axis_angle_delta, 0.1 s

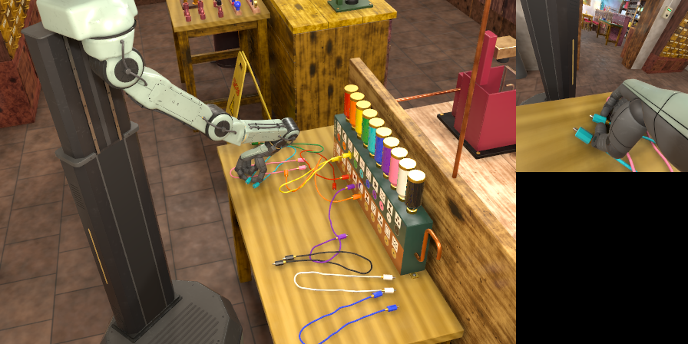R 127 430 -1, 6 -35 -93, -98 -18 0, 5, tips 22 38 129, 24 71 131, 8 52 89, -13 48 80. Base. Camera 1251 -811 1331, -52 60 -61, 78 62 -6

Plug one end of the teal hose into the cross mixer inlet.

position: -0.1 -0.1 -0.1; rotation: -0.25 0.96 0.09 0.2; gripper: 0.1; thumb: 0.0 0.3 0.0; index: 0.0 -0.2 0.0; middle: 0.0 0.0 0.0; ring: 0.0 0.0 0.0
base: 0.0 0.0 0.0
